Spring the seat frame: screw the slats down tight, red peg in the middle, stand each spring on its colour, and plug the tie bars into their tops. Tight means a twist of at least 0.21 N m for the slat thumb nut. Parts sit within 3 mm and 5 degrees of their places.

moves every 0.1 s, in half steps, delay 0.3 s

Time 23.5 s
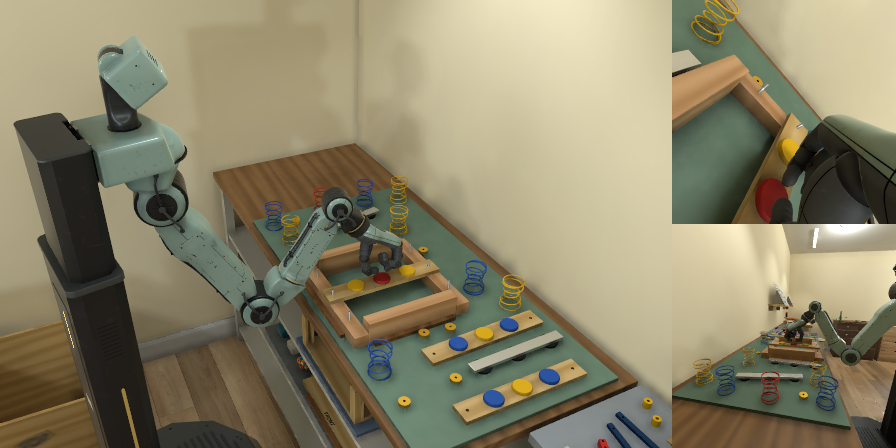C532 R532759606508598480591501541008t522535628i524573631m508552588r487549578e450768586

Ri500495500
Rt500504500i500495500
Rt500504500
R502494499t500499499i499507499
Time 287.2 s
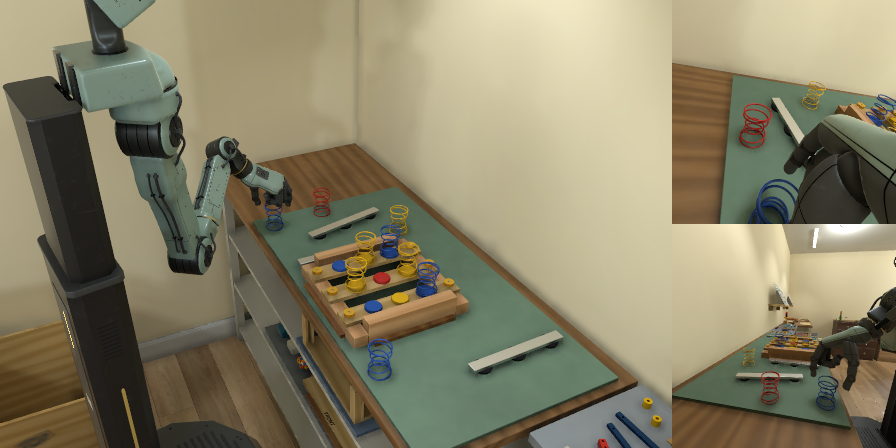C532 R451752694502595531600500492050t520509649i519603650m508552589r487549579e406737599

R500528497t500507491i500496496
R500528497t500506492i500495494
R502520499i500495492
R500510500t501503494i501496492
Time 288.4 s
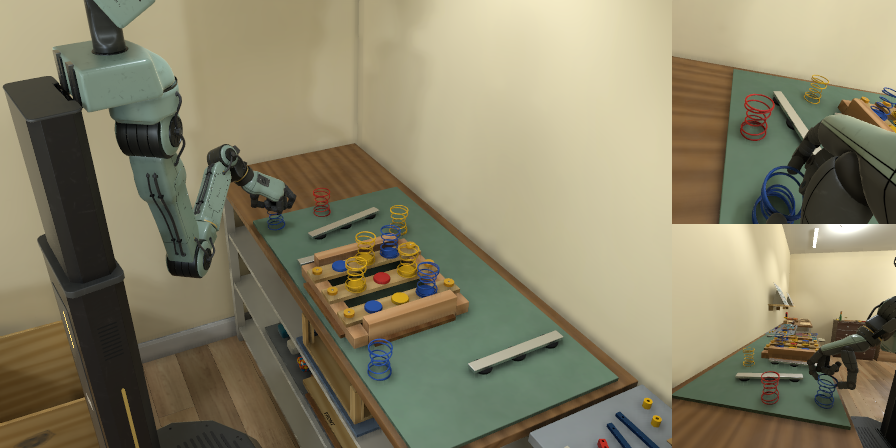C532 R451758694502595531600501492032t521521632i521593636m508552589r487549579e406738596

R500482497m500500496r500500497
R505466494m500500496r500500497
R519452475500502500500m500500496r500501497
R533446454500504500500i500497499m500500497r500501497
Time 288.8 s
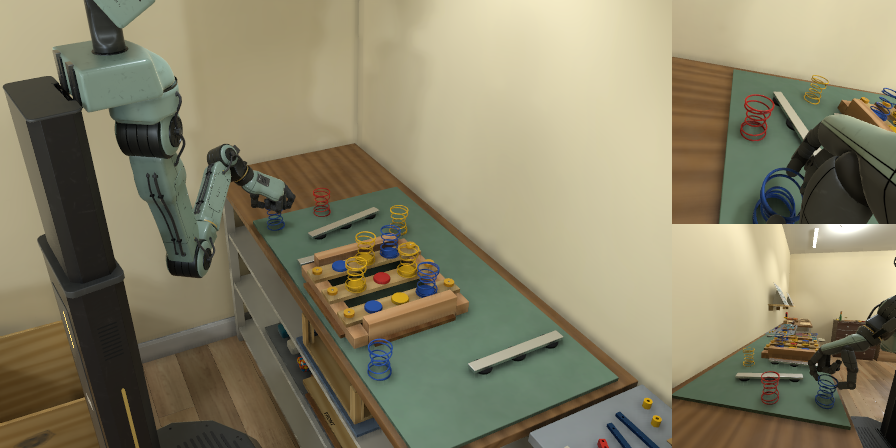C532 R451757694502595531600501492031t521522632i521591636m508552583r487549574e406738597

R547456433500506500500
R557468420499506498500m500501498r499501498
R562478414499506498500
R561484412500506500500
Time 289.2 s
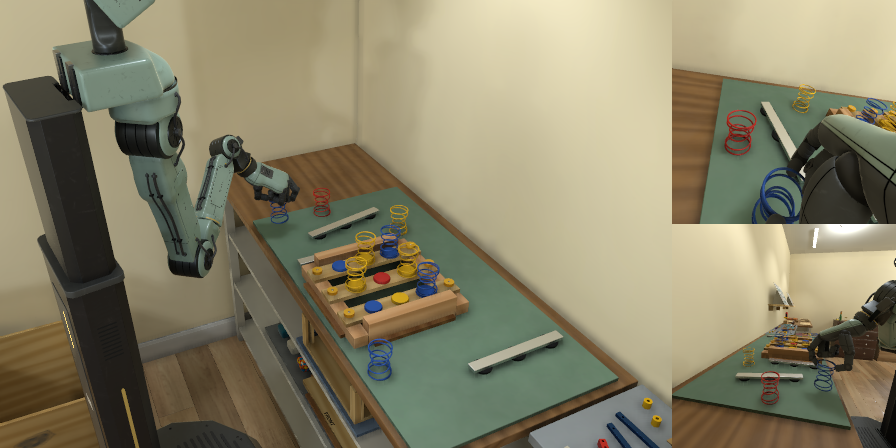C532 R458746684503595531599501490031t522522632i521591636m508552579r487550570e408738595

R561486412500506500500
R562486414499508498500
R562486414499508498500
R562484414499506498500
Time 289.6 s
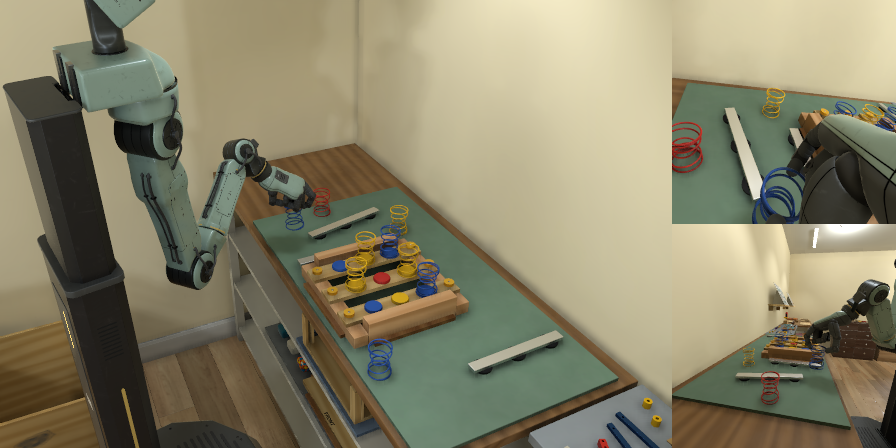C532 R472742665504595531599501486031t522522632i521591635m508553578r486551569e408740585

R561484412499506498500
R562486414499508498500
R562486414499508498500
R561490415499506498500
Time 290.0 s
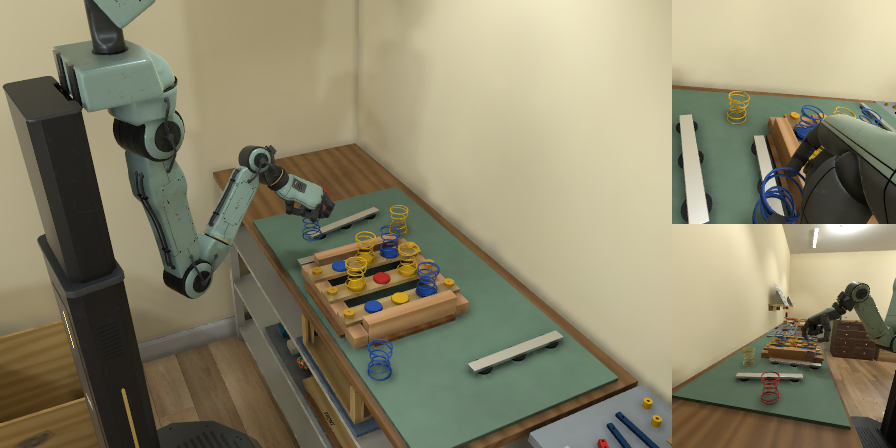C532 R486739646505595531598501481031t522522632i521591635m508553578r486551569e409740580

R555502424499506498500
R543514439499506498500
R526526462
R511532484
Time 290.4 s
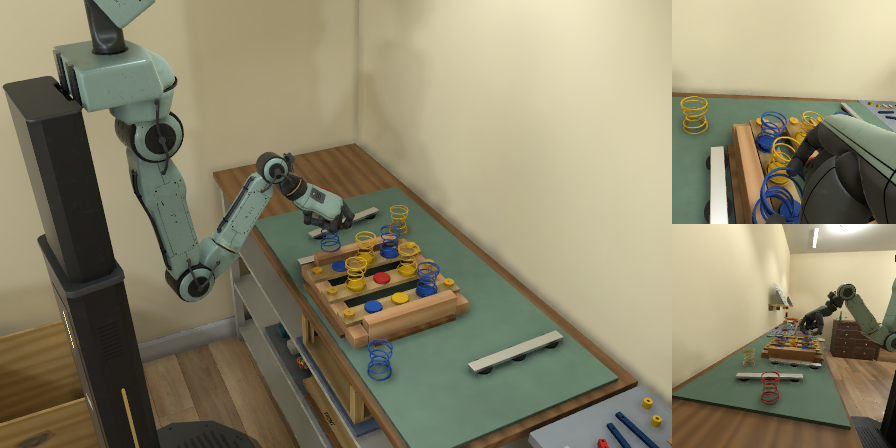C532 R499737627507595531597501477031t522522632i521591635m508553578r486551569e410740577

R503522498
R500508500
hold
hold
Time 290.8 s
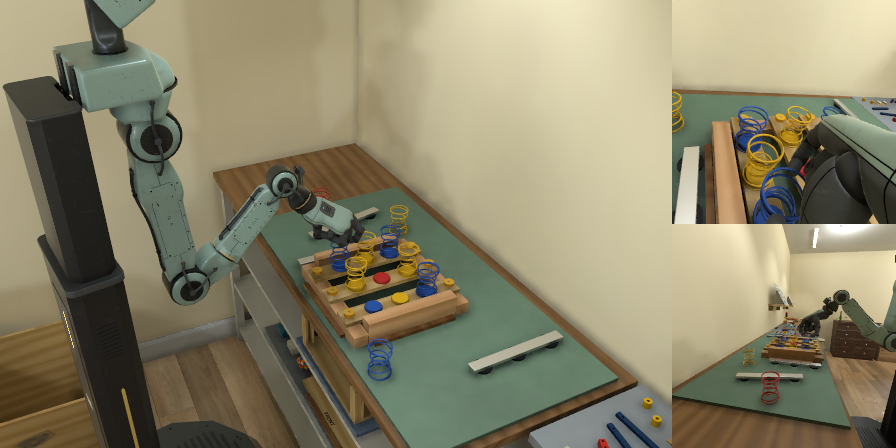C532 R503742622508595530597500475031t522522632i521591635m508553578r486551569e407741575

R503504498501502504500
R505510496503500508500
R504512499502500506500
R502514499
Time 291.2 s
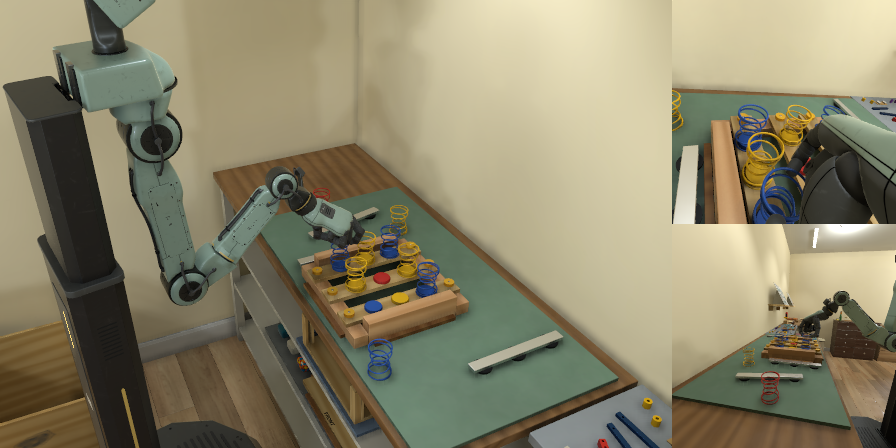C532 R503743622507595530597501475031t522522632i521591635m508553578r486551569e408741575

R500514500
R500512500
R500506500
hold
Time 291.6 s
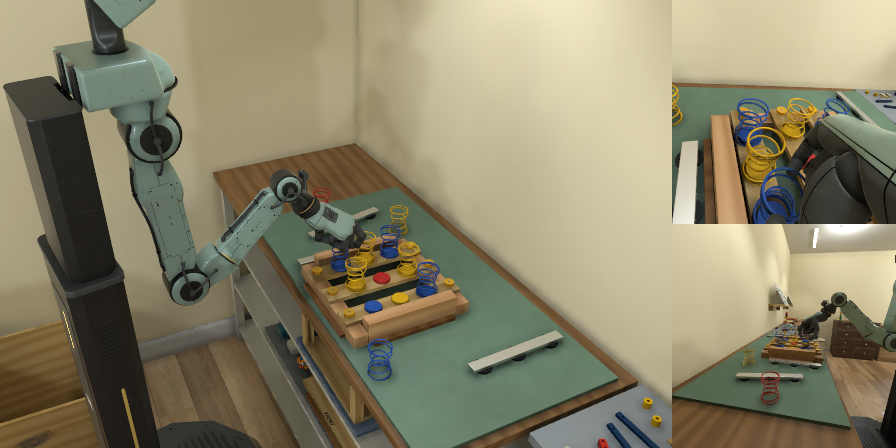C532 R503746621504595531597504475031t522522632i521591635m508553578r486551569e407741575

hold
Rt500502500i500499500
Rt500500501i500499500
Rt500499501i500501501
R500498500t499499501i500501502
R498482501t498499503i500501503
R498464504t499498504i499501504
R498446517500498500500t498495510i499502508m500500501r500500501
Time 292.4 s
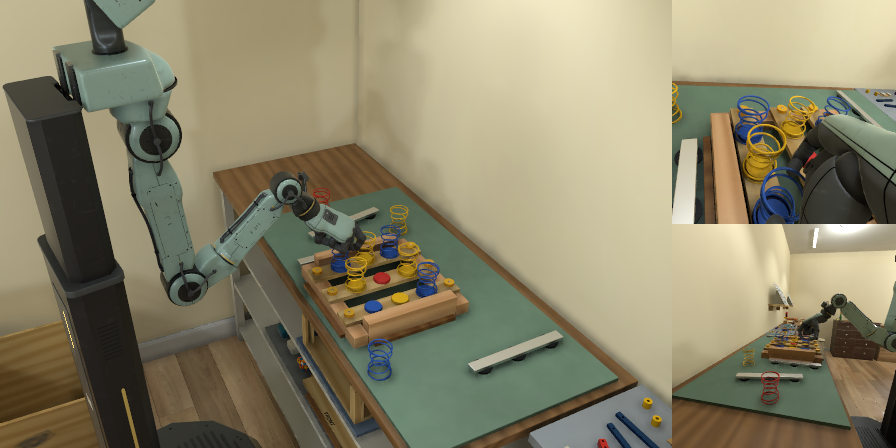C532 R503747621504595531597504475032t521521633i521592636m508553578r486551569e407741575

R497438532498496501500t500493512i500505511m500499506r500499505
R494448558494494502500t500492510i500505508m500500507r500499507
R488468583491490502500t502495505i500506504m500500507r501499506
R485490598488488501500t502498502m500500506r501499505
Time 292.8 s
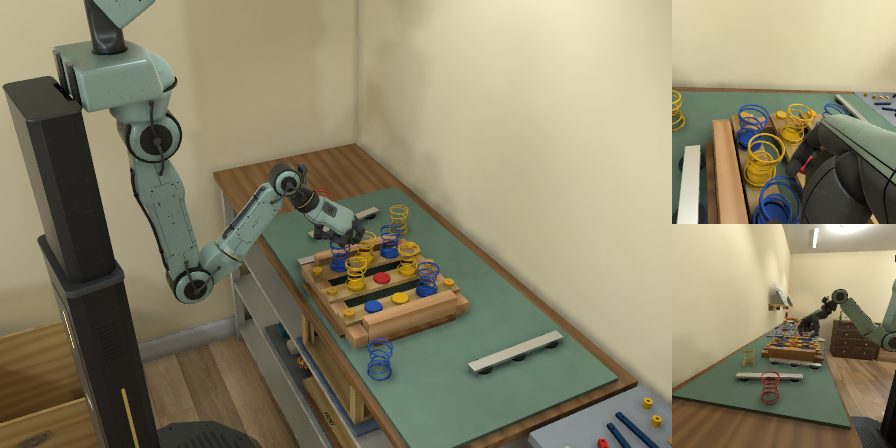C532 R503738624504595531597504475038t519517641i520596644m508553579r486550570e415740579

R484506603490488500500t502498500i500503500
R484516603491488502500t501498500r500499503
R486520602491490502500t498498500
R486522602492490499500
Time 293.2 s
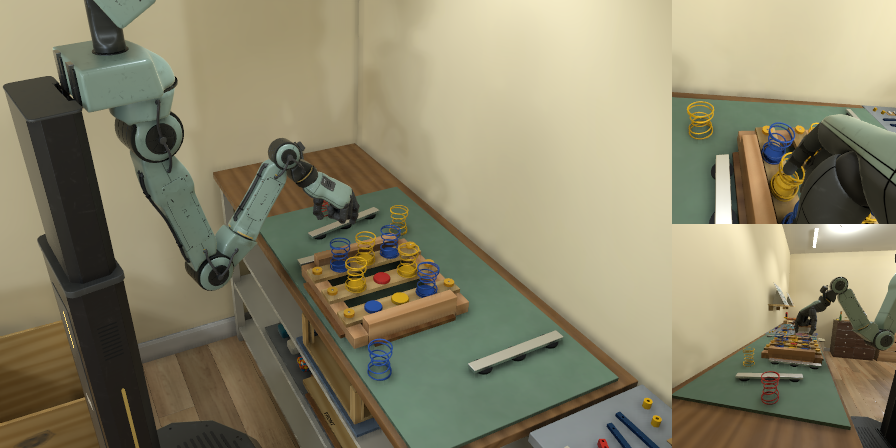C532 R500732642502597524598503482047t521511649i520603650m508552588r487549578e422737591

R484524603492488499500m500500501
R483524602492488499500
R484524601492488499500
R486524602492488499500
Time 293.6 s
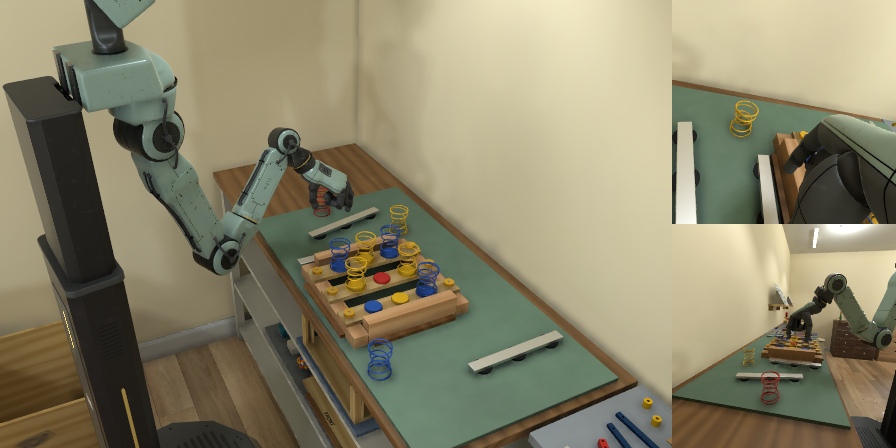C532 R497737665500599517599502490050t520509649i520603650m508552589r487548580e425733602

R486524602492488499500
R484522601492488499500
R486522599493490498500
R487524594493490498500
